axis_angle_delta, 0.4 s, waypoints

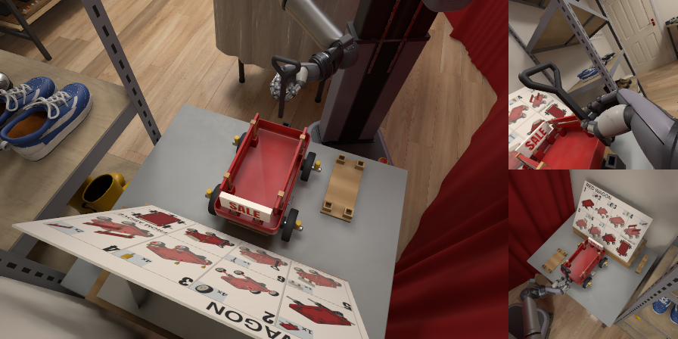R 323 -425 178, 90 -41 -11, -41 -91 0, 5, tips 13 30 104, 20 47 105, 5 47 105, -8 36 47. Base. Camera 792 -516 653, -51 3 -86, 6 100 0

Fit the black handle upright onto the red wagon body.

position: 0.2 1.4 -1.1; rotation: -0.42 -0.91 -0.01 6.3; gripper: 0.0; thumb: 0.2 1.6 -0.6; index: -0.2 -0.8 -0.4; middle: 0.0 -0.8 -0.4; ring: 0.0 0.0 0.0
